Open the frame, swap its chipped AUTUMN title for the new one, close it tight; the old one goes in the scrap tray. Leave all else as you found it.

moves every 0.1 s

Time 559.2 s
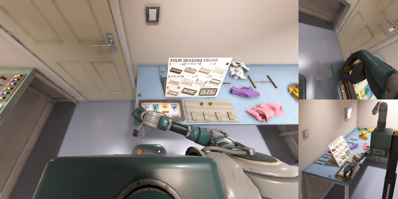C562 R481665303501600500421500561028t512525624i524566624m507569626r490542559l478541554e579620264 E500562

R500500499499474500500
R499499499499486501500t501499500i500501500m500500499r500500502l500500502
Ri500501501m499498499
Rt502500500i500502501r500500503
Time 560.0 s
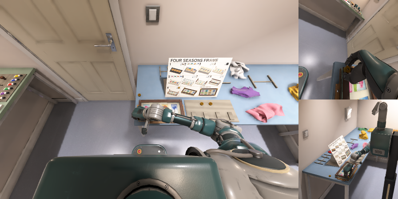C562 R481665303500600499409500541025t514527624i524566625m506567625r490541565l479539559e583614271 E500562

R499500499500504500500t501504500i500496500m500495500
R499500499501507500500t501505499m500498499r499500500
R499500499500517499500t501514496i499495498m500494497r500500497l500500498
R498499499500528500500t502522492i498491497m499490495
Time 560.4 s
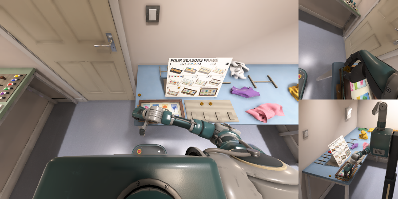C562 R481665303500600500413500549018t515530624i524562625m506564625r490540566l479539559e581618267 E500562

R497499499500538500500t503522491i498491496m499489495r500500497l501500497
R497499500501544500500t503522492i499490497m499487495r500500497l501501497
R497499501501546500500r500500497e458525461
R498498501500545500500r500500497l500500498
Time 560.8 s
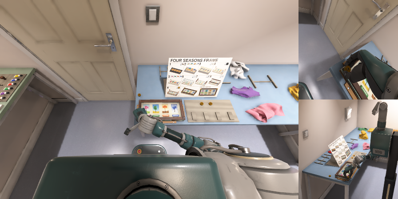C562 R481665303500600499461500592015t515532623i523560624m506564625r490540561l479540555e567629250 E500562

R498499501500536500500r500500497l500500498
R498499500501525499500t502519493i499493497m500489495l500500498
R499499499501513499500t502517494i499494498m500490496r500501497l500501498
Rt502515495i499495498m500492497l500501498
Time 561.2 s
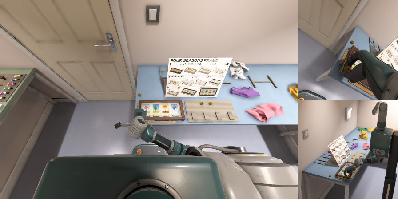C562 R481665303500600500499500600015t515532623i524560624m506564625r490540558l479540553e554633242 E500562

R499499500500501500500t501512497i499496499m500492497
Rt501509498i499498499m500494498r500501499l500501499
Rt501507498m500495498
R499499499500498500500t500503499i500499500m500498500
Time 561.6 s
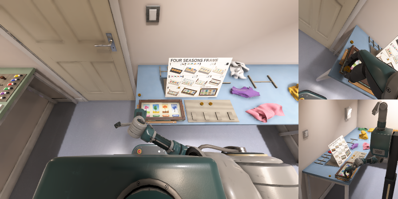C562 R481665304500600500500500600016t515531624i523561624m506564625r490542557l478542551e554633242 E500562

R499499499500494500500t500500499i501500500m500501500r500499501l500499501
R499499499500485500500t500499500i500501500m500501500e518495512
R499499498500475499500t500499500i500502500m500502500
R500500498500465499500t500498500i500503500m500502500
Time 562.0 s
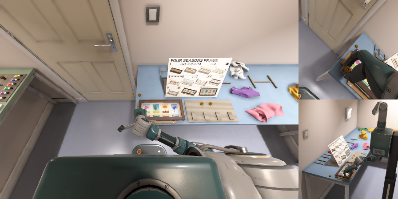C562 R481665303501600500472501596020t515529624i524563625m506567626r490540558l478541552e561631246 E500562

R500500498500456500500t500497500i500503500m500504500e546479536
R501500499500452500500t500497500
R501500499500452500500t500497500i500502500m500501499r500500502l501500501
R500500499500452500500i500503500r500500504l501499504
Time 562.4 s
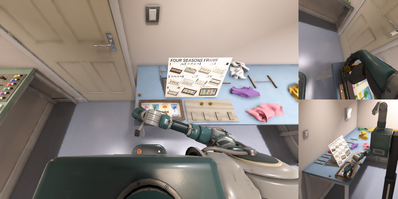C562 R481665303501600501416501555026t515526624i524566625m506569625r490540559l478540553e578621263 E500562

R501500499499454500500m500499500r500499504l500499503
R501500500499464501500i500502501r500498503
R501500500499475501500r500500502l500500502
R500501499499487500500r500500502
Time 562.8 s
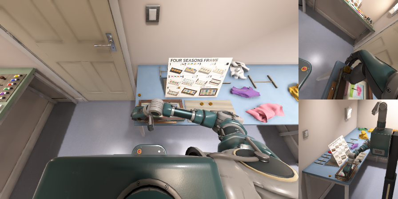C562 R482665303500600500401500510028t515525624i524569626m506569625r491539563l478539556e584609280 E500562

R499503499
R499503498500499500500t500499501r500500502l500500502
hold
hold
Rr500501501l501500501
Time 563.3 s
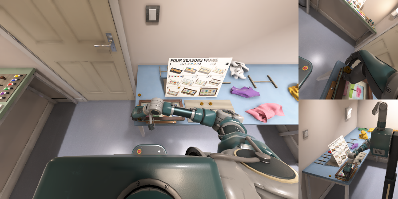C562 R481665303500600500400500508028t514525624i524568626m506569625r491539565l478539559e583608281 E500562

Rt501502500i500496500m500497500
R499501499500501500500t501505500i500494500m500495500
R499500499m500495500
R499499499500502501500t500505500m500496500
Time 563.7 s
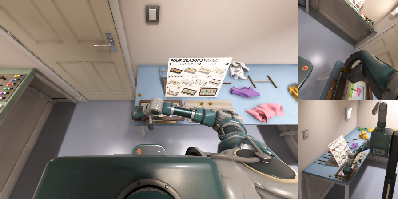C562 R481665303501600500400501509021t515528624i524563626m506565626r491540566l479539559e583608281 E500562

R499500499500503501500t501505499i499497499m500498499
R499500499500506500500t501513496i499493498m500494497r499500498l500500498
R499500499500510500500t502522492i498489496m499490495r500500497
R498499499500518500500m499489495l500500497
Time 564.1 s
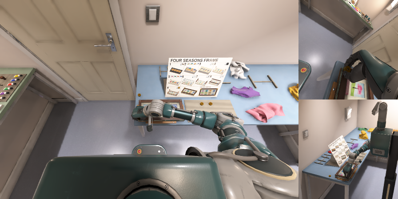C562 R482665303500600499402500522015t515532624i523560625m506564625r490540563l479540558e584610278 E500562

R498499499500526500500t502519493i499491497m499488496r500500497
R498499499501530500500t501515496i499493498m500490497r500500497l501501498
R498499500501531500500t502517494i499492497m500489496l501501498
R498499500500531500500t502518494i498491497r500500497l500501498e484520471
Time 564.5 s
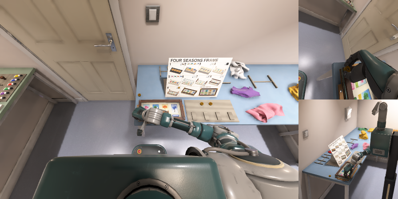C562 R481665303500600499421500561015t515532624i524559625m506564625r491540560l479540555e580619265 E500562

R498499500500531500500t502517494i499492497m500490496l500500498
R498499500500531500500t501513496i499494498m500492497r500501497l500500498
R498499500501531500500t501511497i499495499l500501498
R498499500501530499500t501510497i499496499m499494498l500501498
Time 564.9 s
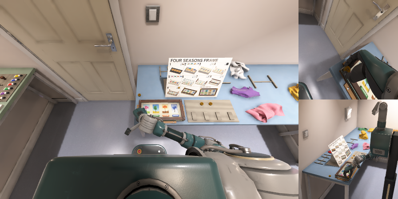C562 R481665303499600500457500590015t515531624i524559625m507564625r491541557l479541552e570627253 E500562

R499499500500530499500t501509498i499497499r499501499e468514478
R499499500500531500500t500507498i500498499m500495498r499501499
R499499500500529500500t500504499m500496499
R499499499500518499500t500503499i500499500m500497499r500501501l500500501
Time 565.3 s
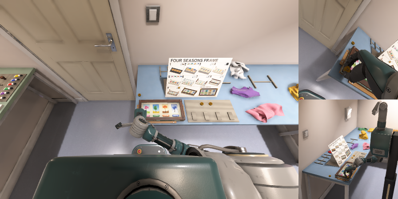C562 R481665304499600499498501600016t515531624i524560625m506565626r490542557l478542551e556632243 E500562

Rr500500502l500499502
Rt500504499m500495498
Rt501505499i499498499
Rt500504499m500496498
R499499499500498500500t500501500i500499500m500499500
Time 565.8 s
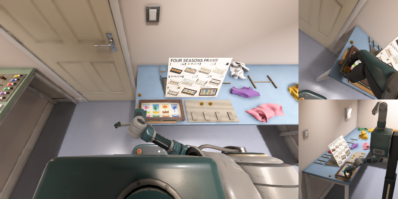C562 R481665304500600500500500600017t515530624i524560625m507565626r490542558l478541553e554633242 E500562

R499499499500495500500t500499500i500501500m500501500
R500499498500486500500t500498500i500502500m500502500e518496511
R500499498501476500500t500498500i500502500m500502500
R500500499500464500500t500497500i500503500m500503500
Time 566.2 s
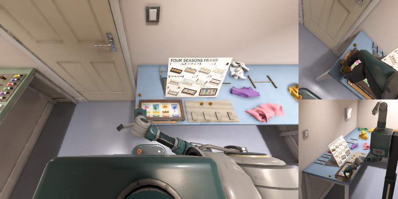C562 R481665303500600500480500598021t515529624i524563625m507567626r490542559l478541553e561631247 E500562

R500500498500456500500t500496500i500506500m500504500r500500501
R500500498500452500500t500497500m500502500r500498503l501499502e545471544
R500500499500452500500r500498503l501499504
R501500500500452500500m500499499r500498503
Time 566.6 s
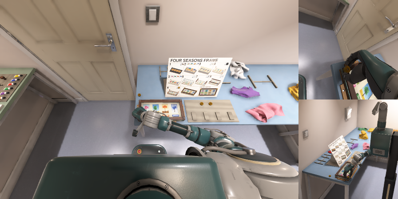C562 R481665303501600500422500563029t515525624i524568625m507570626r490540561l479540555e579620264 E500562

R501500499499453500500r500500502l500499504
R500499500499463500500r500500502l500500502
R500500500499475501500r500500502l500500502
R500502499499487501500r500500502
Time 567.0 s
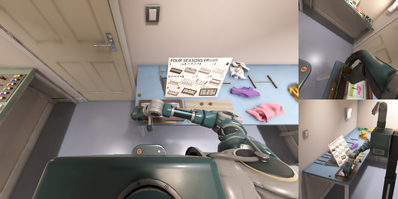C562 R482665303500600500401500512028t515525624i524569625m507569625r490540564l479539559e584608280 E500562

R500504499
Rr500501501
Rr500501501
hold
